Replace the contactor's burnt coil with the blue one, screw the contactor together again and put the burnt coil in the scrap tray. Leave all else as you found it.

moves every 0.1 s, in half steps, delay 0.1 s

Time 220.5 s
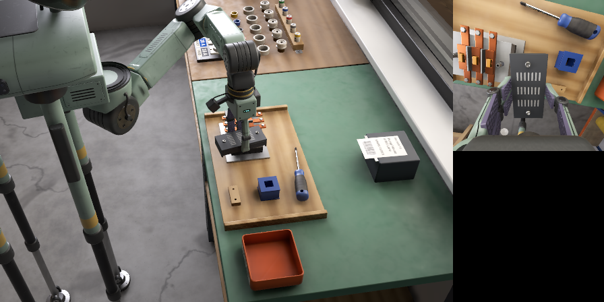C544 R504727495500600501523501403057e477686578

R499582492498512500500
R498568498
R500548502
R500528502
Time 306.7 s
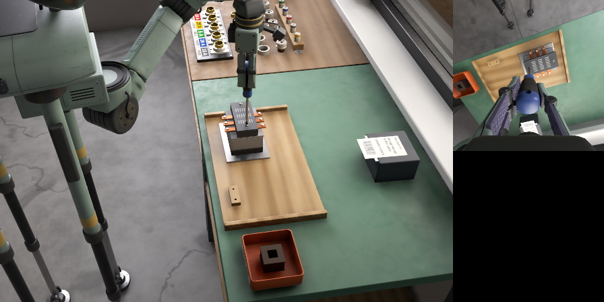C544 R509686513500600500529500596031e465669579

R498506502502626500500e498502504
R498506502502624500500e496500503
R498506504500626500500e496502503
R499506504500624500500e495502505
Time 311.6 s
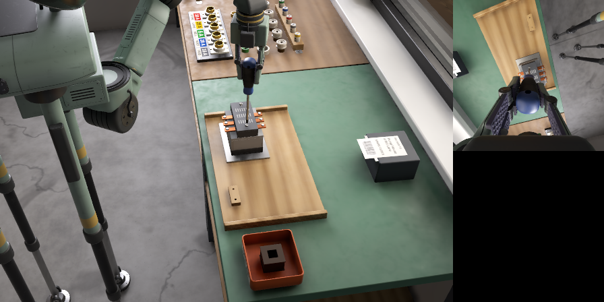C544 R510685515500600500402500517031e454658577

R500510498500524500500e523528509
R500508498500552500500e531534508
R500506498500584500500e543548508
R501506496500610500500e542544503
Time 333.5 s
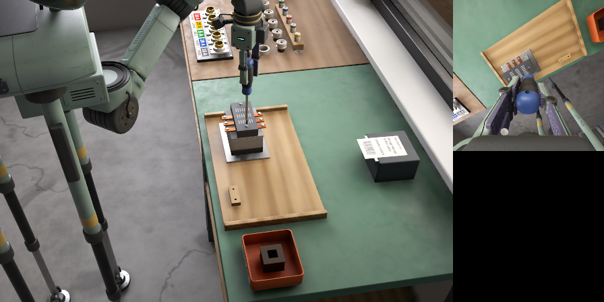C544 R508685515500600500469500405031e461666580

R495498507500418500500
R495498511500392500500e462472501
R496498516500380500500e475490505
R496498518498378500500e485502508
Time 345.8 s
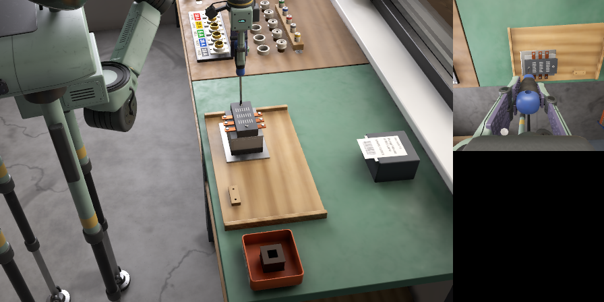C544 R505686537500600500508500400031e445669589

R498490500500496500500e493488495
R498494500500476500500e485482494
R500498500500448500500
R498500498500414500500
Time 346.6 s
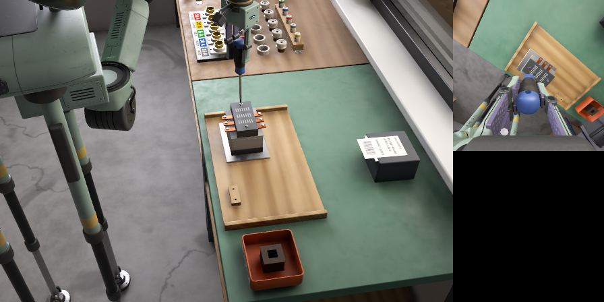C544 R504685537500600500577500436031e436658585

R502500496500376500500e504502501
R504500497500374500500e504502501
R504500499500374500500e504502501
R504500501500378500500e504502501
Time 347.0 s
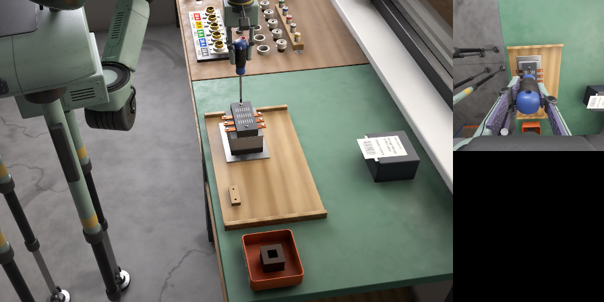C544 R505685536500600500598500520031e437658584

R504500501500378500500e502502500
R504500501500376500500e502500500
R504500501500374500500e502500500
R504500502500374500500e502500500
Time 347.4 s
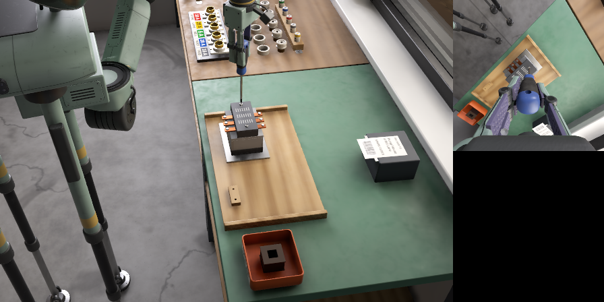C544 R506685536500600500547500589031e437658584

R502500502500376500500e502500500
R501500504500374500500e500500500
R501498504500374500500e500500500
R499498504500376500500e500500500
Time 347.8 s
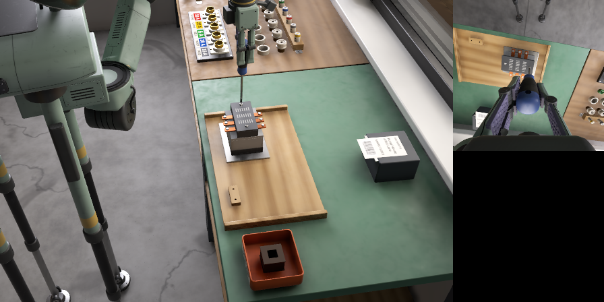C544 R506685537500600500450500586031e437658584

R498500504500374500500e498500500
R498500504500374500500e498500500
R498500504500382500500e498500500
R500500502500424500500
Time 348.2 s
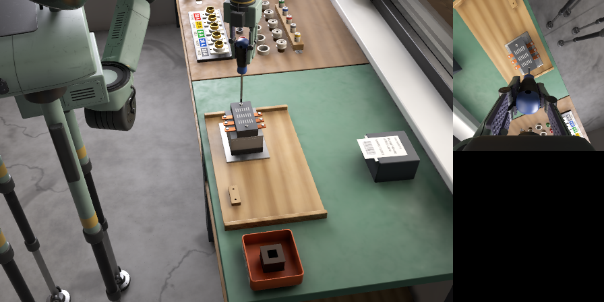C544 R506685537500600500401500515031e437658584

R500500500e500500500
hold
R500500500500500500500
hold
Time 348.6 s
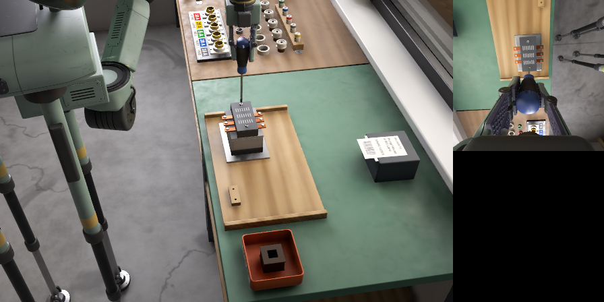C544 R506685538500600500400500492031e437658584

hold
R498504500e505508505
R498508498500504500500e513518510
R500510498500524500500e520528515
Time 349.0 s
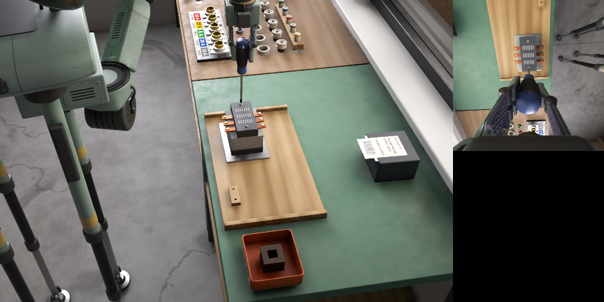C544 R506686537500600500400500493031e438660586

R502508500500552502500
R502506498500584502500
R502506498500610502500e539542513
R500506498500620502500e523526507
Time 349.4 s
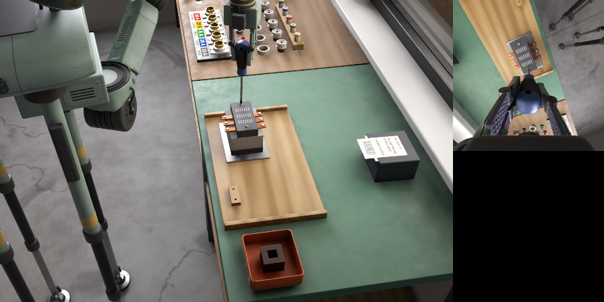C544 R506686537500600500412500547031e445667588

R500506498500622500500e508510503
R499506496500628500500e504504502
R498506498502628502500e502502500
R498506498502624502500e500502500
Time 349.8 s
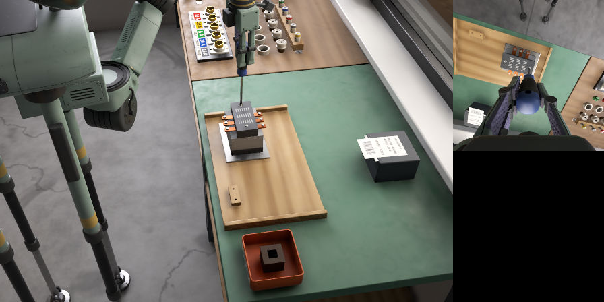C544 R506686536500600500480500598031e446668589

R498506500502626502500e500504502
R498506500502626500500e500502502
R496506499502624500500e498502502
R496506501502624500500e496500501
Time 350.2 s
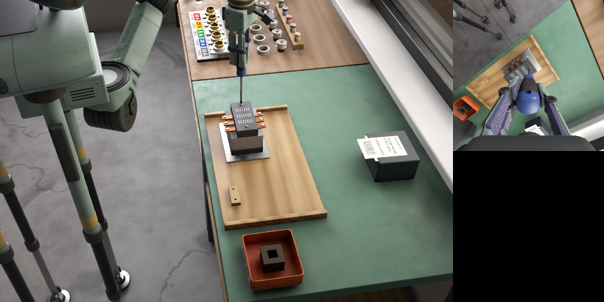C544 R505686536500600500555500583031e446669589

R498506502502626500500e496500501
R498506502502624502500e496500501
R498506502502626500500e496502501
R498506504500626500500e496502503
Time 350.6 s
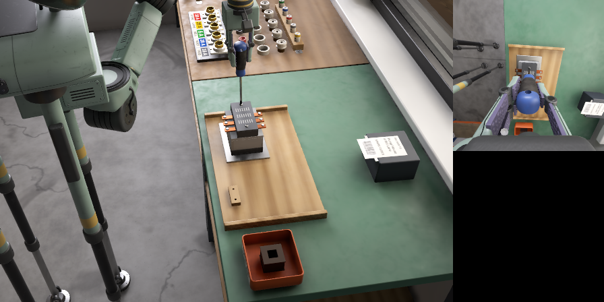C544 R504686536500600500600500499031e446669589

R499506506500628500500e496502503
R501506504500626500500e496502503
R501506504500626500500e496502501
R501506504500624500500e498502502
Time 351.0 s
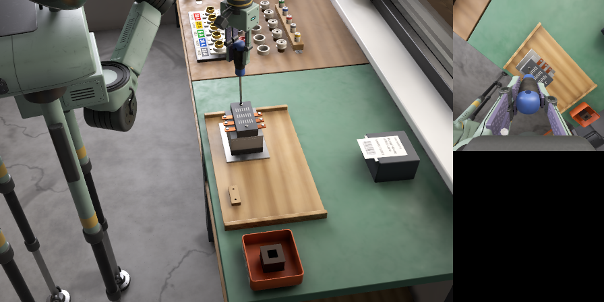C544 R504686537500600500560500420031e445669589

R501506504500616500500e498502502
R502506502500576500500e498502502
hold
hold
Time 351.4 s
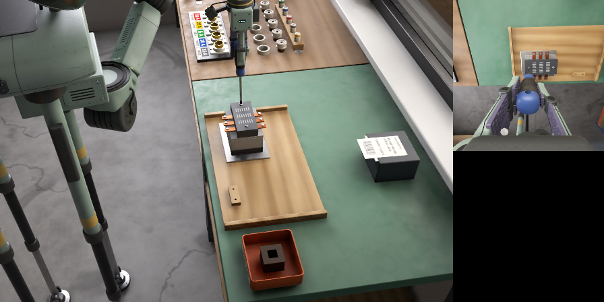C544 R504686537500600500509500400031e445669589

hold
R500500500
R500494500e494492497
R500492500e495488495
R500490500500496500500e493488495
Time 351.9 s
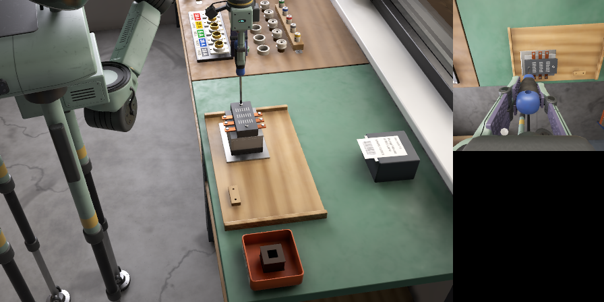C544 R505686537500600500509500400031e444668589

R500494500500476500500e485482494
R500498498500448500500
R499500496500416500500
R499500496500392500500
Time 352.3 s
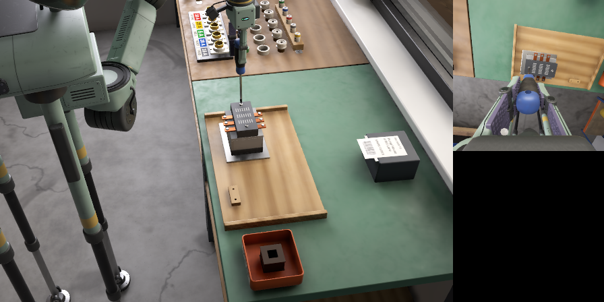C544 R505685537500600500534500406031e441664588

R501498496500380500500e474470485
R501498496500374500500e495492495
R502500496500376498500e506504503
R502500498500376500500e504502501
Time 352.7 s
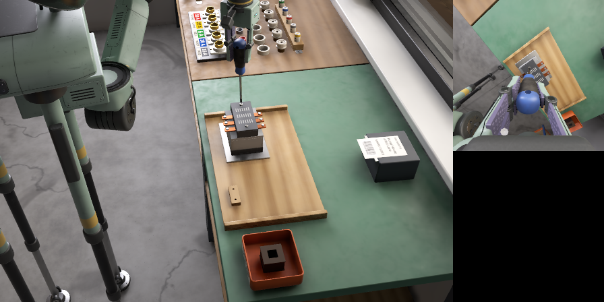C544 R504685536500600500594500465031e436658584

R502500498500376500500e504500501
R504500499500374500500e504500501
R504500499500378498500e504502501
R504500501500376500500e504502501
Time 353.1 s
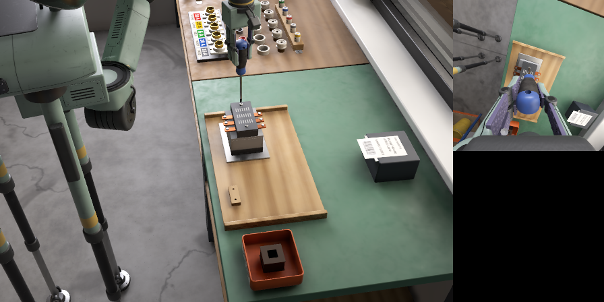C544 R505685536500600500580500560031e437658584

R504500501498374500500e504502499
R504500502500374500500e502500500
R504500502500376500500e502500500
R502498502500374500500e502500500
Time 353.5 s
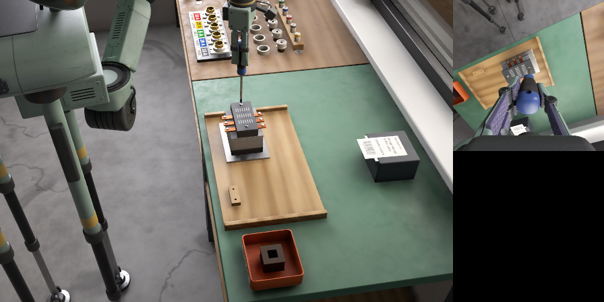C544 R506685536500600500514500599031e437658584

R502500502500376500500e500502500
R501500504500376500500e498500500
R499498504500376500500e498500500
R498498504500376500500e496500501
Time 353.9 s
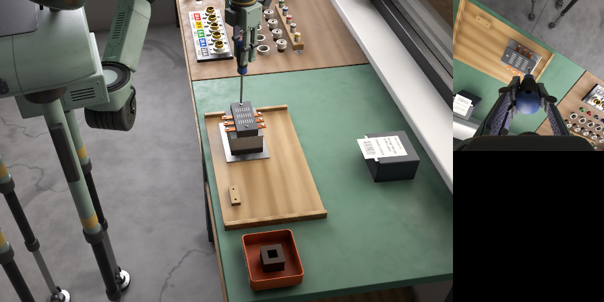C544 R506685537500600500431500572031e438658584

R498500504500376500500e496500501
R498500504500384500500e496500501
R498500502500428500500
R500500500500470500500e500500500
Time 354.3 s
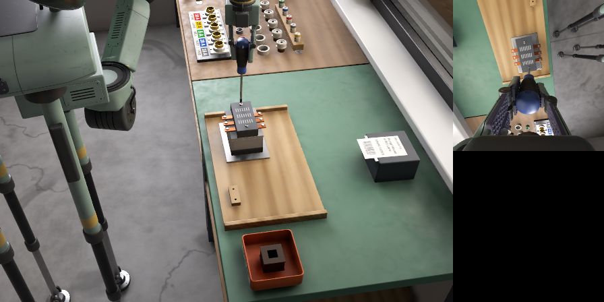C544 R506685538500600500400500497031e437658584

R500500500
hold
hold
R500504500e507508505
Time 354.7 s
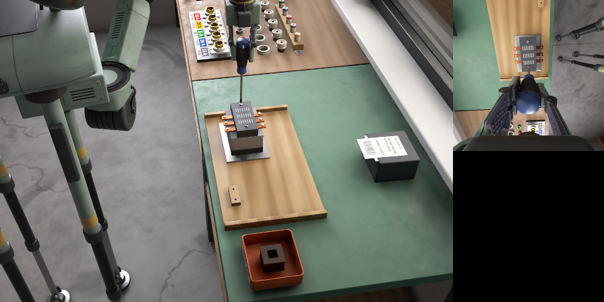C544 R506685538500600500400500491031e437658584

R502510500500506500500e515520510
R502512498500526500500e522528515
R502508498500552500500e530534516
R502506498500584500500e542546517
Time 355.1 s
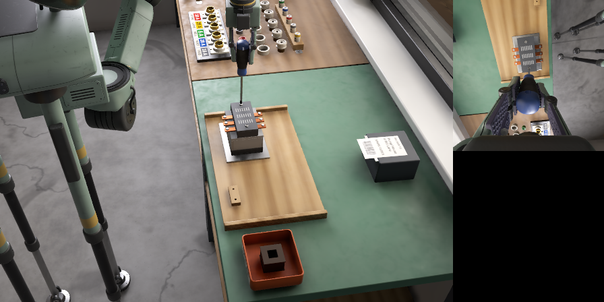C544 R506686537500600500400500510031e441663587

R502506498500610500500e541544513
R502506496500622502500e523526507
R501506496500626500500e510510501
R501506496500626500500e502504500
